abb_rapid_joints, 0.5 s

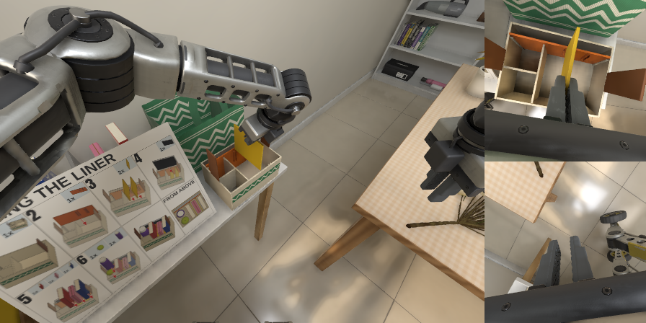R joints 63 81 -57 133 -96 105 142, 308 -341 270, -1 -17 -98, -100 5 0, 15. L joints 95 -7 -113 69 -102 83 120, 514 -23 196, 34 31 -89, 66 -75 -1, 3. Torso joints 457. Base. Head 0 50. Camera 117 0 575, 64 0 -77, 0 -100 0
T_ROB_R: MoveAbsJ [62.7,80.6,-57.5,132.6,-95.5,105.0,142.4], vmax, fine, tool0;
T_ROB_R: g_MoveTo 14.6;
T_ROB_L: MoveAbsJ [94.6,-7.2,-113.1,68.7,-101.6,82.8,119.7], vmax, fine, tool0;
T_ROB_L: g_MoveTo 3.1;
Set_torso [456.7];
Set_base [0.0,0.0,0.0];
Set_head [0.0,50.0];

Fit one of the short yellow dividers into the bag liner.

T_ROB_L: MoveAbsJ [92.7,-7.6,-114.2,67.7,-102.8,81.5,120.1], vmax, fine, tool0;
T_ROB_L: g_MoveTo 0.2;
